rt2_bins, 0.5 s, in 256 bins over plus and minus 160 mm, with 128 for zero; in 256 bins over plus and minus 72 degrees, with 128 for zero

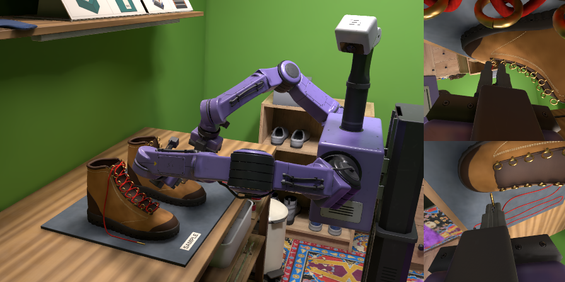R 501 64 130, 26 -19 -95, 96 -9 28, 3. L 542 172 115, 0 -81 -58, 91 -23 33, 12. Base. Camera 58 1267 671, 30 -89 -34, -94 -33 4

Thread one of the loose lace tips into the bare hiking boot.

0 137 135 114 128 125 122 255 128 128 128 128 128 128 222 128 128 128
